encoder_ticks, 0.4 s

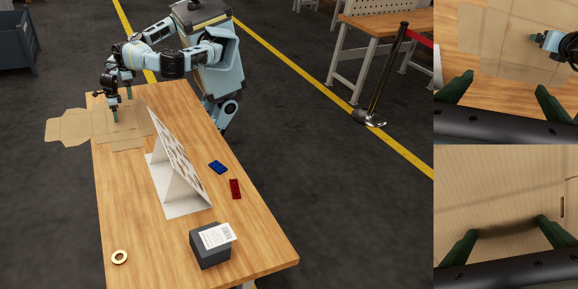R joints 89 -7 -100 45 -97 73 -124, 535 43 815, 0 0 -100, -1 -100 0, 104. L joints 118 45 -101 108 99 -81 62, 453 194 1033, -1 -7 -100, 0 -100 7, 106. Torso joints 479. Base. Camera 533 1650 1810, -28 -74 -62, -94 33 3
3062,1964,908,2562,945,2873,632,104,3392,2558,894,3282,3176,1125,2753,106,479,0,0,2048

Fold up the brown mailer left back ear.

3072,2070,891,2705,928,2874,677,104,3293,2477,877,3110,3119,1188,2667,106,479,0,0,2048
